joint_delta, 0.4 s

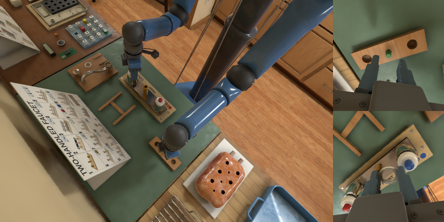R joints -9 15 99 0 -112 39, 519 -144 1028, 5 0 -100, -49 -87 -3, 34. L joints -1 34 57 0 -91 -29, 629 206 955, 0 0 -100, -50 -86 0, 34. Torso joints 830. Base. Camera 806 243 1702, -37 -21 -91, -71 69 13

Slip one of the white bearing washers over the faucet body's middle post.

R419506477502491589491 B500500500
